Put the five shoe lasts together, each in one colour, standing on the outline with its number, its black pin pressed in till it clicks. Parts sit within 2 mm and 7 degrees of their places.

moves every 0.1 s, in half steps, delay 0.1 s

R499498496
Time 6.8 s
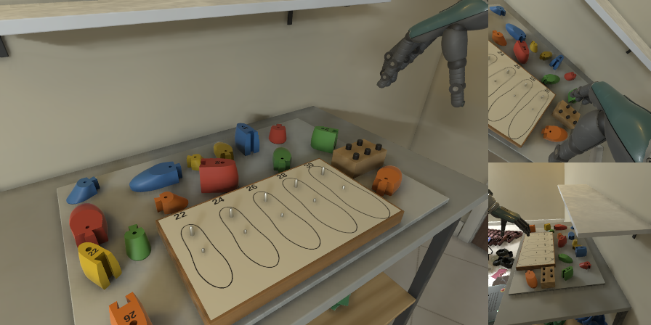C532 R570545364500600499440500580096t515488623i521606624m504606625r487607622l472604602e664479324

R500498498
R504498501500502500500
R507498505502504502500
R512498512501506504500
R518498517501508504500
R521498521503510505500
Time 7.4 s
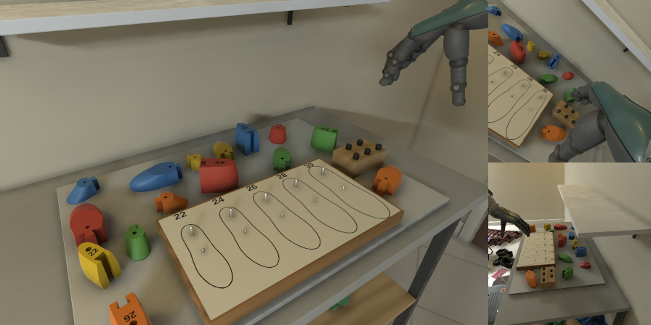C532 R572545366498600500442499581096t515488623i521606624m504606625r487607622l472604602e666481323

R523500522503510507500
R527502524501512508500e531552496
R528506528501514508500e531560498
R526510530501514508500e528566500
R520514527501514510500e522572503
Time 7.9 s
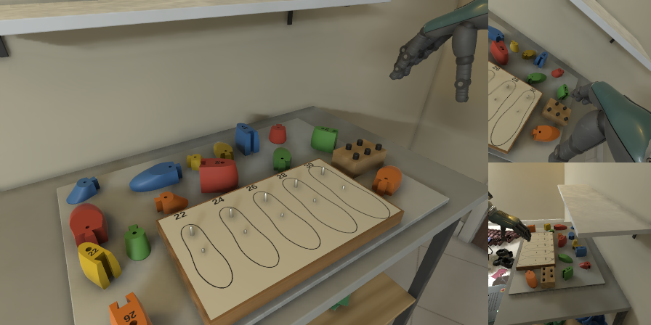C532 R578545373492600502451494587096t515488623i521606624m504606625r487607622l472604602e673492322

R512518526501512510500e517576507
R504522525501510510500e508582511
R493526523499508510500e499584518
R477528519499506510500
R463530515499504508500e475580531
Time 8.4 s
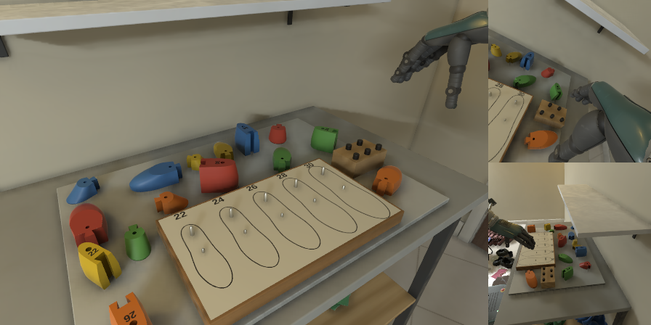C532 R581551381482598503461490592096t515488623i521606624m504606625r487607622l472604602e676514325

R448528513499502508500e460574537
R430520508501498506500e447564543
R414514496497494508500e439554546
R398508477493492509500e426548548
R386500463491492509500e416536551
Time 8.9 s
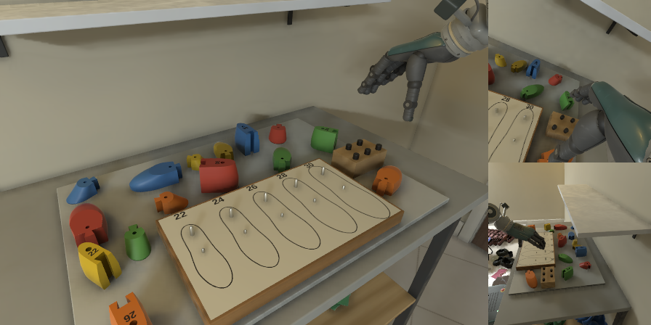C532 R565557384475597501462489592096t515488623i521606624m504606625r487607622l472604602e664534336

R378490452491490509500e412518550
R380484446491490505500e404500549
R397486445488494500500e413484542
R419492446484500496500e420466535
R436494450483504491500e431456528
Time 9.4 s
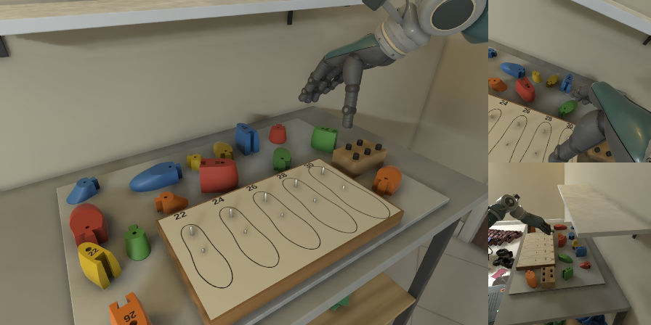C532 R534556372470595489455496589096t515488623i521606624m504606625r487607622l472604602e639537350

R446494454486508488500e432446525
R453492461490510484500e437444519
R462490466496512483500e439438515
R471490474500514484500e446434510
R481486481502516484500
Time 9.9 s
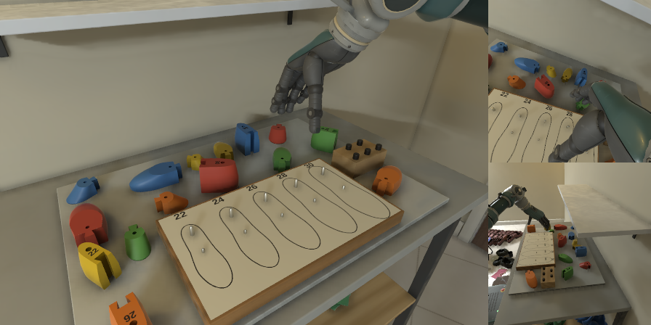C532 R520554361480596480462511592096t515488623i521606624m504606625r487607622l472604602e620523356

R486482486504516484500e456434500
R491488493506518485500e460426494
R496480499510518487500e467426489
R500480500512516488500e471440488
R503478505512516490500e475448488
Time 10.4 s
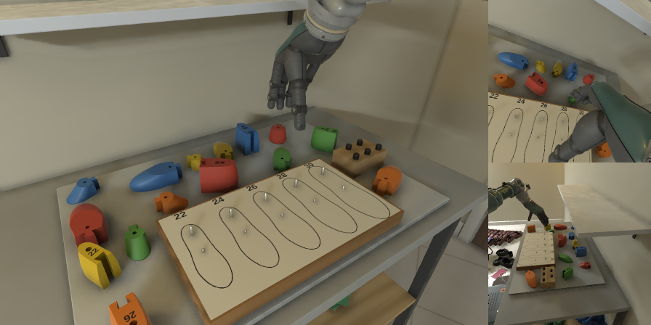C532 R517551359492599487479511597096t515488623i521606624m504606625r487607622l472604602e609505356

R503480505511516492500e479456489
R505482507509514493500e484460488
R505486505509512493500e488466488
R505486505507510495500e489476490
R502488502505506497500e493486495
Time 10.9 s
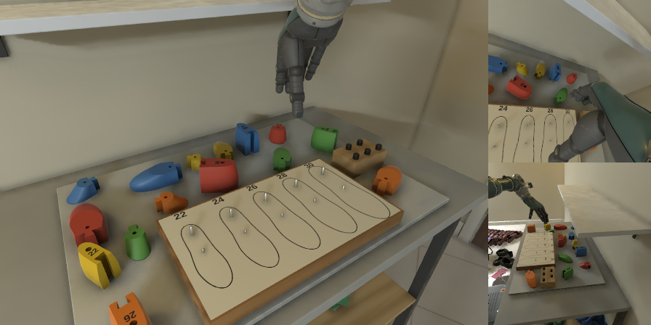C532 R519546362498600497494503600096t515488623i521606624m504606625r487607622l472604602e603492352

R502494500504504499500e496492497
R500498498
hold
hold
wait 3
R499498494
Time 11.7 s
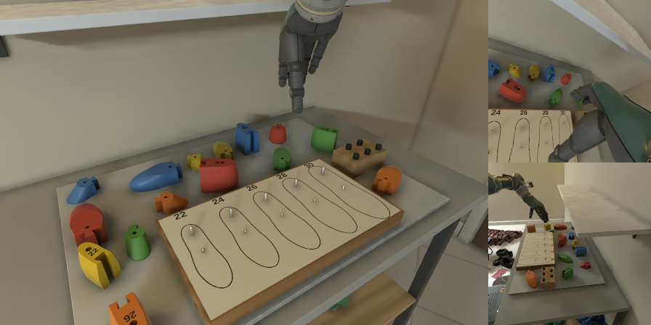C532 R519545363500600500497500600096t515488623i521606624m504606625r487607622l472604602e602490352

hold
R499498494
hold
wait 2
R500506498e502508500
R500518498e502520500
